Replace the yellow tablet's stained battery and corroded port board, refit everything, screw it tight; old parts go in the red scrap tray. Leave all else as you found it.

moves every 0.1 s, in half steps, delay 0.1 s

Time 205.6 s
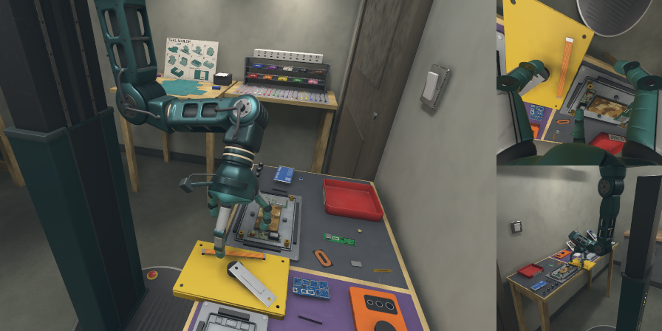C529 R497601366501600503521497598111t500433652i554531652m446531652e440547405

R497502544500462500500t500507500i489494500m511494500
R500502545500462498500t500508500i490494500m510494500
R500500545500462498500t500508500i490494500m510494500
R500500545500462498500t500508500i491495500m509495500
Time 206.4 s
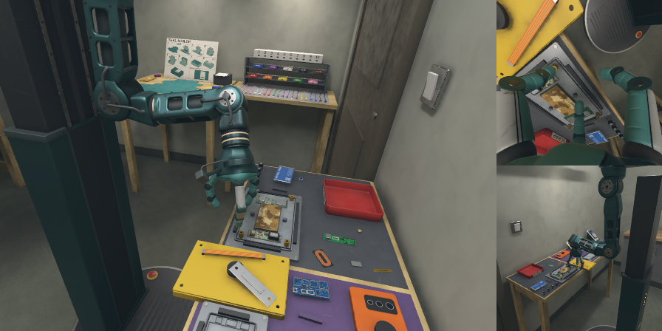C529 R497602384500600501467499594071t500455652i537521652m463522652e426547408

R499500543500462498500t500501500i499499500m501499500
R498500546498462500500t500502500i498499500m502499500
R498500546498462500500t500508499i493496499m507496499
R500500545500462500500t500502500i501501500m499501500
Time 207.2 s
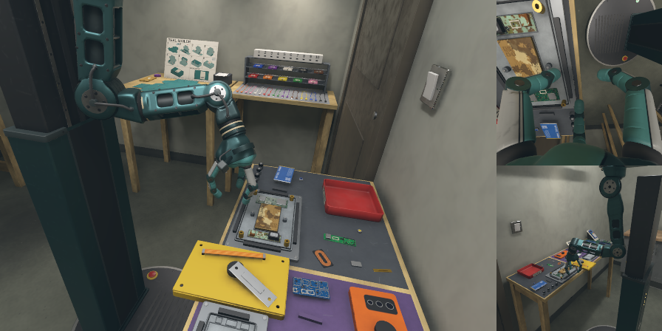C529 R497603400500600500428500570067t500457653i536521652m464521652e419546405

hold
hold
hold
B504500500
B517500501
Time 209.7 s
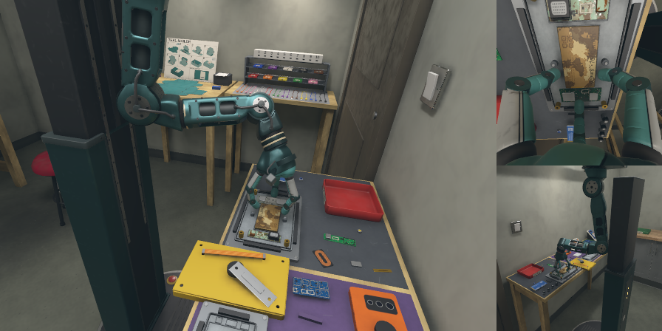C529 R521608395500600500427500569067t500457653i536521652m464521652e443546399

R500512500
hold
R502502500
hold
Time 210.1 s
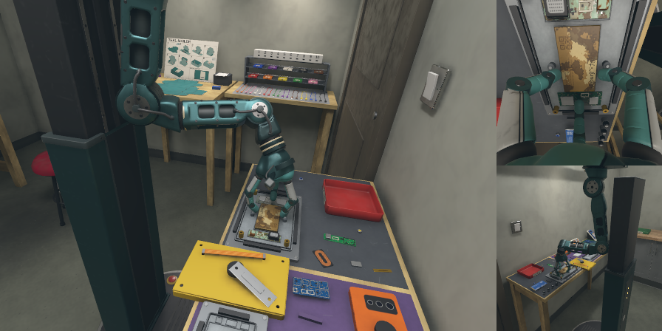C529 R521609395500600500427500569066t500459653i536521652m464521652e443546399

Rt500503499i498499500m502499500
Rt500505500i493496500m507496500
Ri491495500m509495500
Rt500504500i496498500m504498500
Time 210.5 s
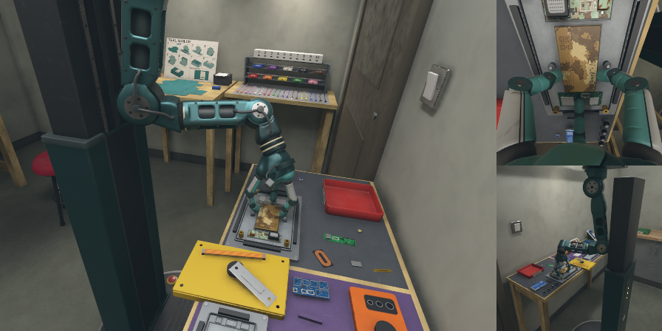C529 R521610395500600500427500569057t500463653i532519653m469518652e443546400

Rt500499500i501501500m504498500
Rt500506499i493496498m505497499
Rt500507498i491495497m506496498
hold
Rt500506498i492495498m505497498
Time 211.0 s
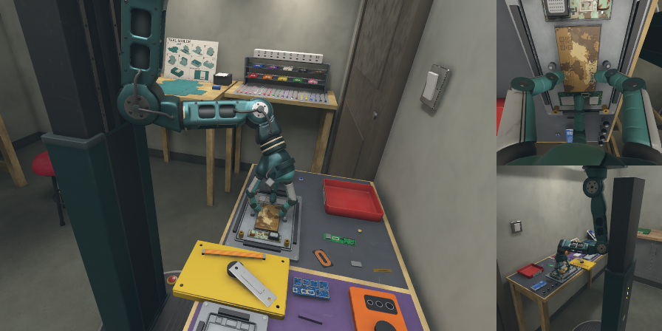C529 R521609395500600500427500569049t500466652i531518652m475514651e443546400

Ri491495498
Rt500506499i490494498m503498499
Rt500507499i489494497m503498499
Rt500508498i488493496m504498499
Rt500509498i487492496m504498499
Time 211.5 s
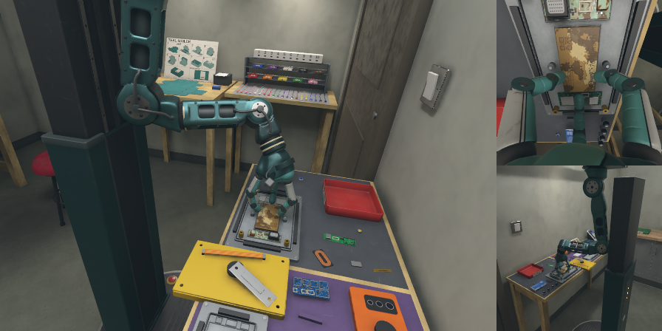C529 R521609395500600500427500569045t500466652i530518652m479512649e443546399

Rt500510497i486492495m504498498
Rt500511497i485491495m504498499
Ri483490494m504498499
Rt500512496i482490493m504498498
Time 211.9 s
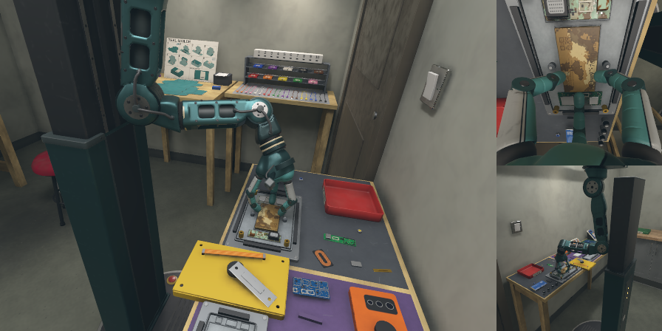C529 R521609395500600500427500569041t500467652i530518652m484509648e443546399

Rt500513496i481489493m503498498
R502500500
hold
R502498500
R500494502
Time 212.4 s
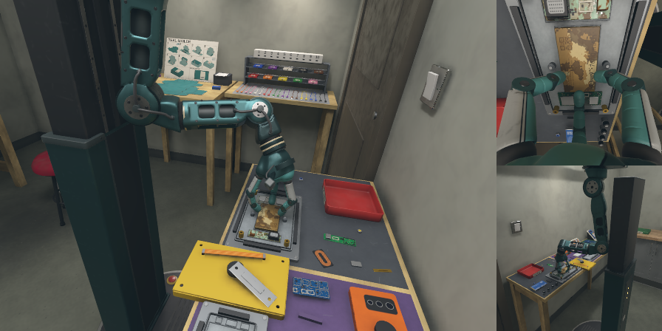C529 R521609395500600500427500569039t500467652i530518653m487507646e443546400

R500490500
R502488500i482490493m499500501
R502486500
R500478500
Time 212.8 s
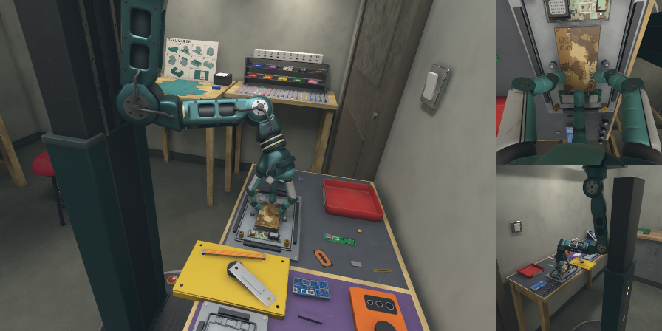C529 R521607395500600500427500569039t500466652i530517653m487508647e443546400

R500474500t500512496i484490493m499501500
R504478501i484491494
R515486505
R546492515
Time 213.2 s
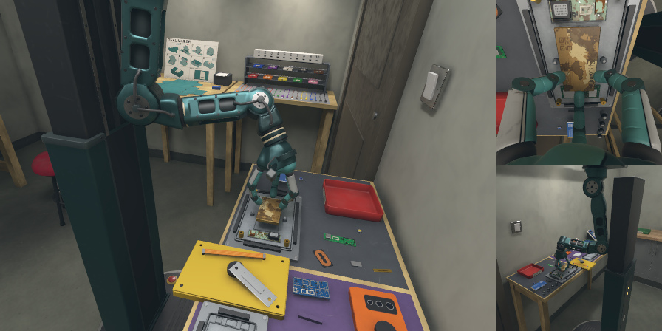C529 R522603396500600500427500569040t500466652i530517652m486508647e444546400

R579498524t500513496i482490493m501499500
R601500531t500514496
R605500533
R607498532500498500500t500513496
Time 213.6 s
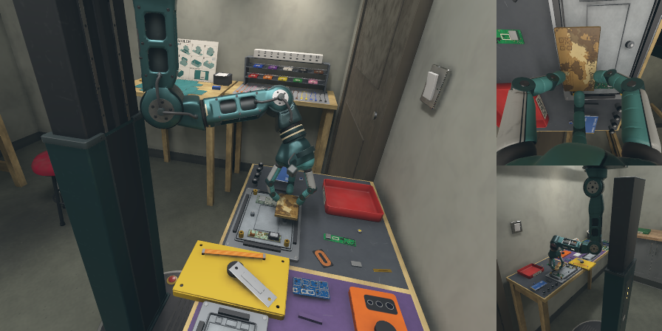C529 R541603401500600500427500569039t500466652i530517652m487508647e463548402

R605498533i483490493m499500500
R605498533t500512496i484491494m498501501
R605498533t500511496i485491494
R605498533m498501501
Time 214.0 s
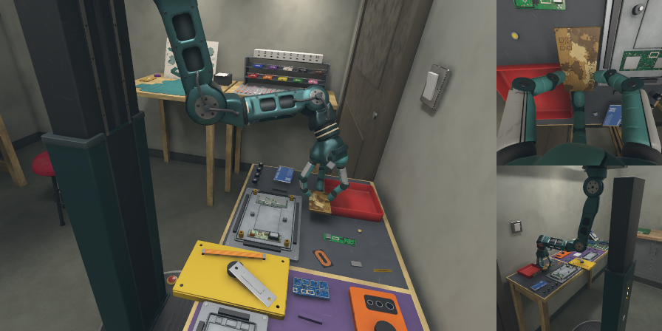C529 R563603408499600500427500568040t500466652i530517652m486508647e486543407

R605498533t500511497i485492495
R599500530i484491494
R586500527500498498500t500513496i483490493m502499499
R561500520t500513496
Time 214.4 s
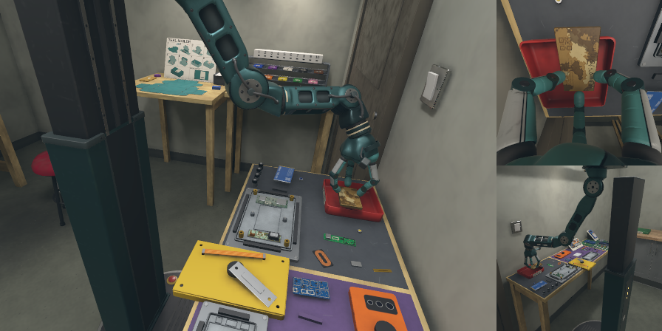C529 R582603414500600500427500568041t500466652i530517652m485509648e508532412

R539498512i484491494m501499499
R518498506t500512496
Ri485491494m499501500
hold
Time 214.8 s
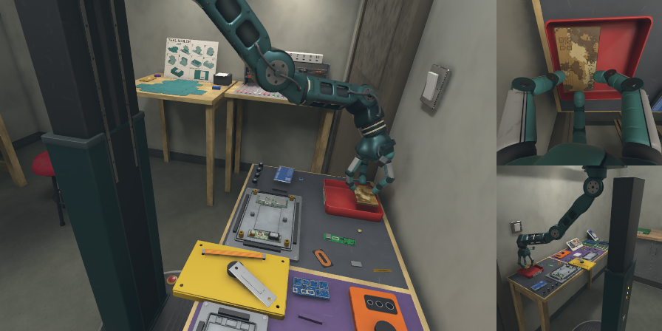C529 R589602416500600500426500567040t500466652i530517652m486508647e514527414

R500500498
Rt500513496i484491494m501500500
Ri483490493m502499499
R500502500t500514495i482490493
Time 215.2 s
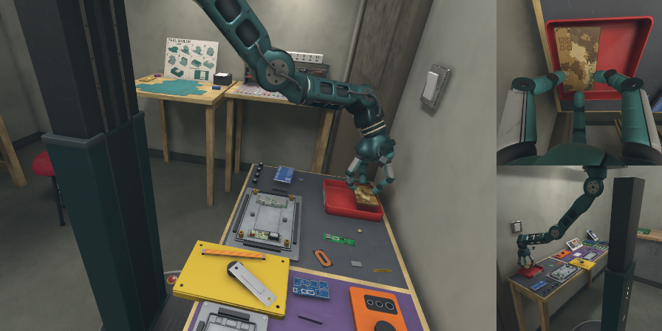C529 R589602416500600500426500567040t500466652i530517652m486508647e514527414

R496514499m501499500
R491526498i483490493
R493534497t500513496m500500501
R498536498
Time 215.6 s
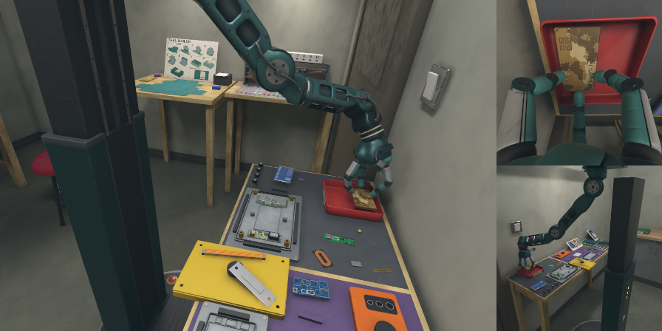C529 R588607416500600500426500567039t500466652i530517652m487508647e515526414

R500528500t500512496i484491494m499501500
R500520500i485491494m498501500
R500510500t500511497m498501501
hold
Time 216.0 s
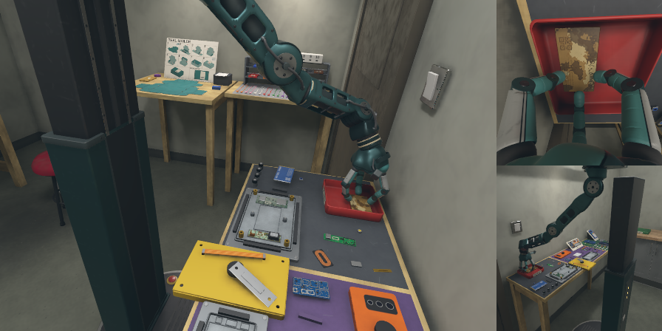C529 R589612416500600500426500567040t500466652i530517652m485508647e519523415

Rt500513496i483490494m501499500
hold
Rt500513496i484491494
Rt500509497i488493495m496502501
R498502500t500502499i496498498m488507504
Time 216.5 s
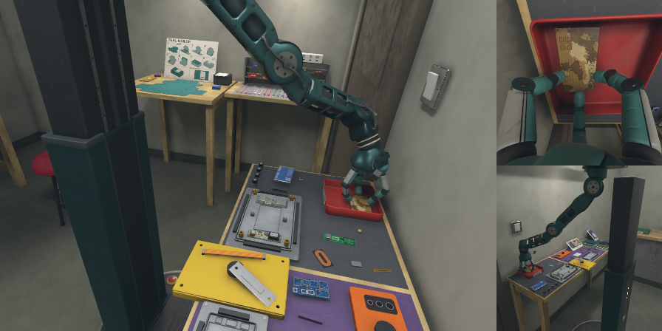C529 R588612416501600500426501567040t500466652i530517653m485508648e518523415

Rt500497500i502501500m483510505
Rt500497500i503502500m486508503
Rt500496501
Rm496502501
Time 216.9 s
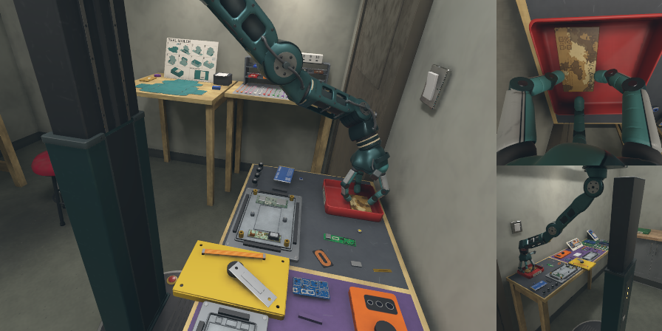C529 R588612416501600500426501567055t500463652i532519652m471517652e518523415

Rt500497501m496502501
R500498500m495503501
R500482500
R500466502
R500464502t500501500m499501500
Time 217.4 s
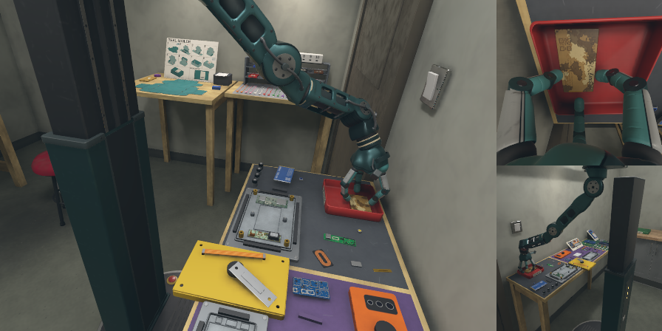C529 R588609416500600500426501568060t500461653i532519652m467519653e515526414

R495472503m501500500
R473482518500502502500
R449488540
R427494559500504500500
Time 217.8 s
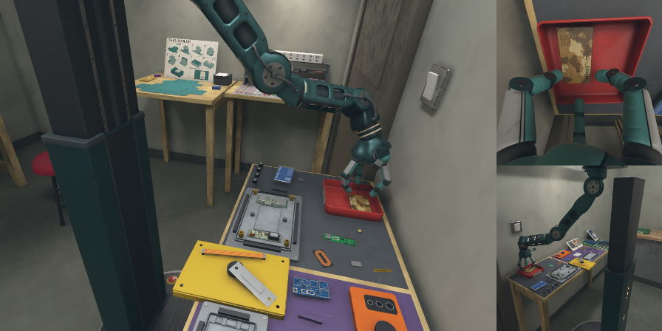C529 R585604419500600500427500568059t500462653i533519652m467519653e508531415

R414498568500506500500
R407500571500506500500
R407500571500504500500
R409502571500504502500
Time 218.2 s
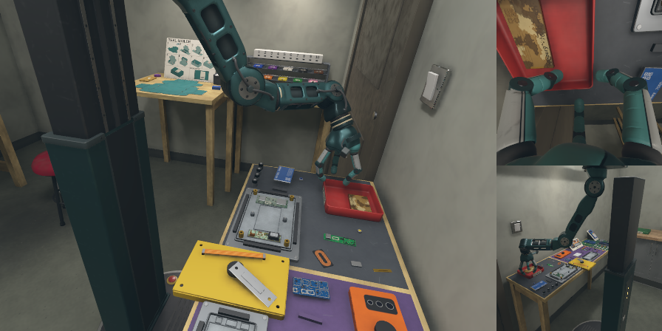C529 R567604433501600500429501571059t500462653i533519652m467519653e493539418

R409502571500506502500
R411502570500506502500
R412502568500506502500
R432506554
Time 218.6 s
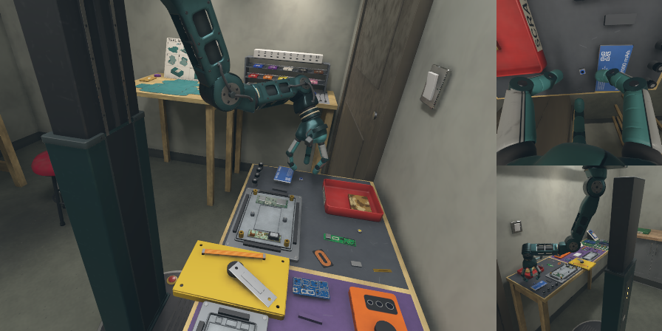C529 R548604447501600500432501573059t500462653i533519652m467519653e482542420

R454510534500502502500
R479508517
hold
hold
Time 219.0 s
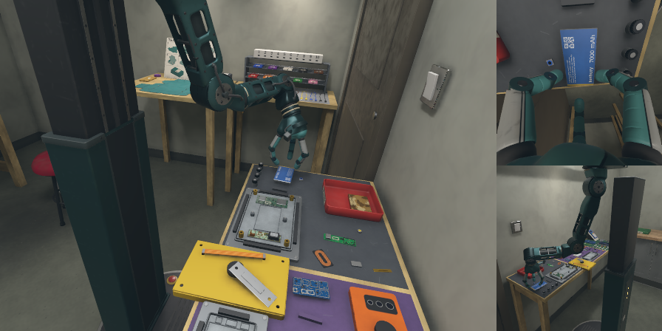C529 R539605454500600499433500574059t500462653i533519652m467519653e480543421

hold
R500514502t500498500i502501500m498501500
R500528502t500496500i504502500m497502500
R500532502
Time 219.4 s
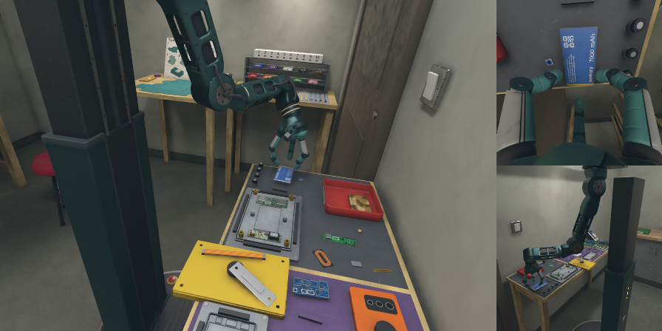C529 R539608454500600500433500574063t500460653i534520652m466520653e481542422

R500524500
R500512500
R500504500
hold
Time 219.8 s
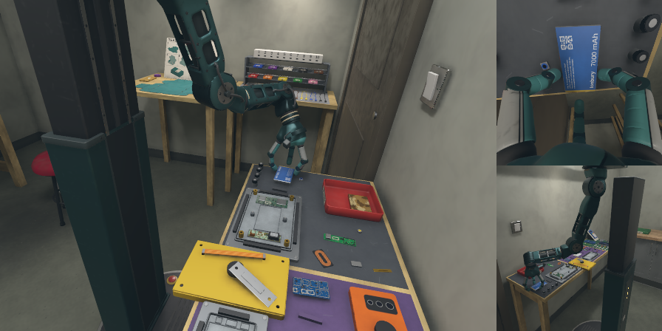C529 R540611454500600500433500574067t500458653i536521652m464521653e481542422

hold
Rt500504500i498499501m503498500
Rt500509500i493496500m508496500
Rt500506500i491495500m505497500
Rt500501500i499500500m505497500
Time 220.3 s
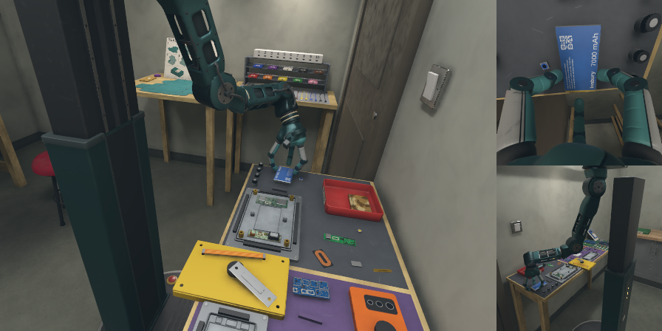C529 R540611454500600500433500574057t500463653i533519653m469518653e481542422

Rt500504499i497498499m503498499
Rt500509498i492495498m507496498
Rt500508498i492495498
Rt500508498i492495498m505497499
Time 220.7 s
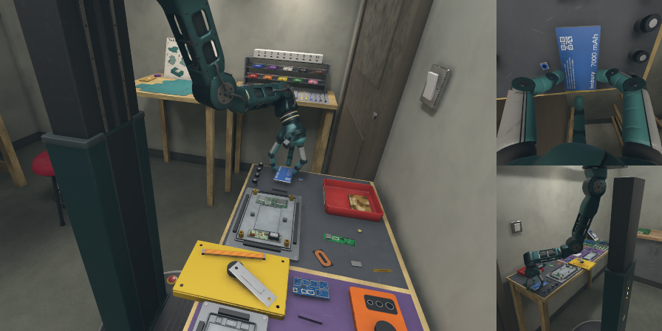C529 R539611454500600500433500574048t500467652i532518653m476514651e481542422

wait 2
Rt500506498i491495497m502499499
Rt500507498i490494497m503499499
Rt500508498i489493497m503498499
Ri488493496m504498498
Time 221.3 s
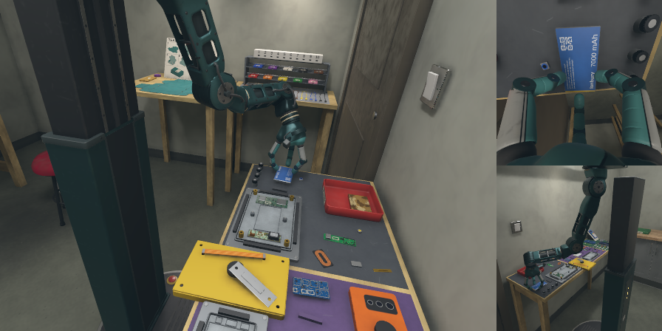C529 R539611454500600500433500574045t500468652i531518652m480512650e481542422

Rt500510497i486492495m504498498
hold
Rt500511497i484491495m503498499
Rt500512496i483490494m503498499
Rt500513495i482490493m504498498
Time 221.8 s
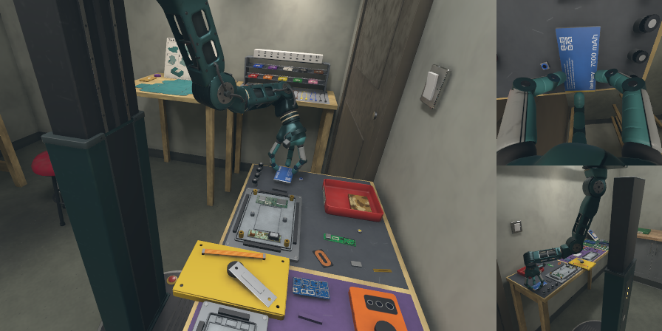C529 R539611454500600500433500574041t500468652i531518652m484509648e481542422

R500500500
hold
R500496500
R500494500
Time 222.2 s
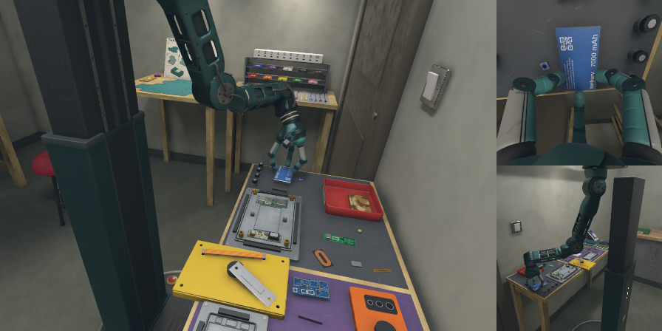C529 R539611454500600500433500574039t500468652i531518652m487508646e481542422

R500492500
R500488500
R500484500
R500480500
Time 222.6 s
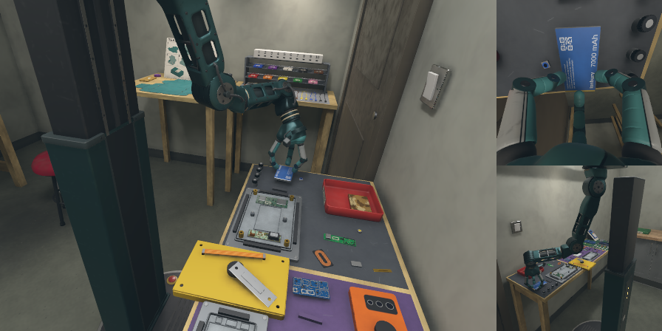C529 R539609454500600500433500574039t500468652i531518652m487508646e481543422

R500474500
R499478494
R494486481
R485494448500498500500
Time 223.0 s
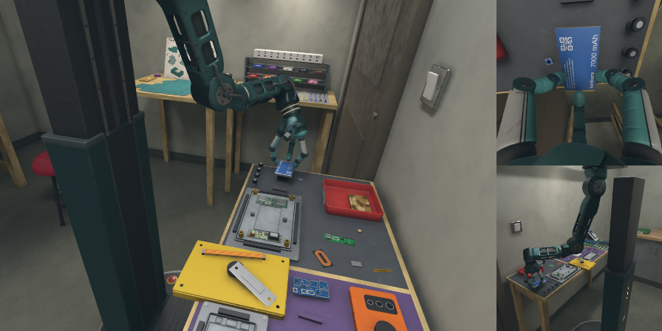C529 R539605453500600500433500574039t500468652i531518652m487508646e479543420

R474498416500496500500
R468500397500496500500
R466498391500496500500
R464498389
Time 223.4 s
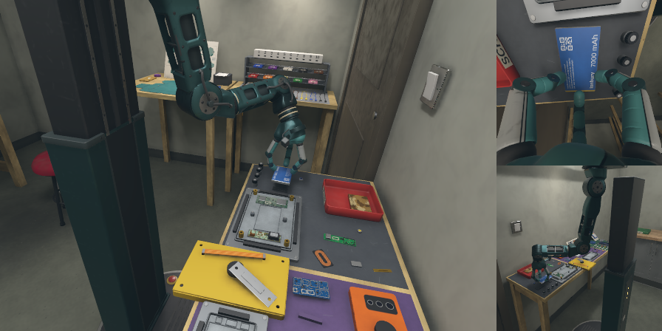C529 R534604436500600500431500573039t500468652i531518652m487508646e467547407

R464500391498496500500
R466500391
R467500393498496500500
R468500398
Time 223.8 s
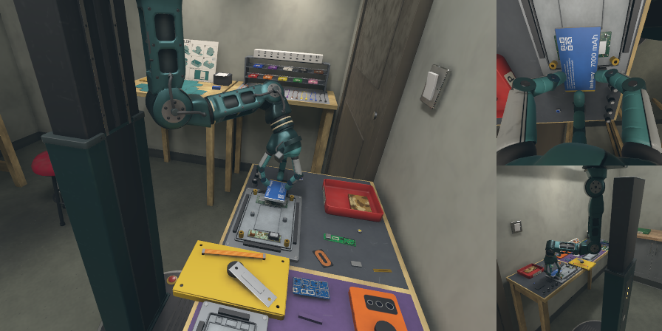C529 R527604413499600500430499571039t500468652i531518652m487508646e452547399

R470502410500498498500
R480508437498498498500
R488516464498498500500
hold
